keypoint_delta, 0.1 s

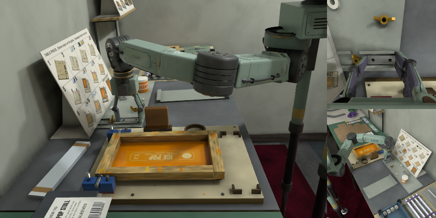R -150 429 876, 0 100 0, 100 0 -8, 70. Base. Camera 454, -3 42 91, 100 7 0

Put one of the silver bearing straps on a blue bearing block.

R500498500509501499491501501 B500500500
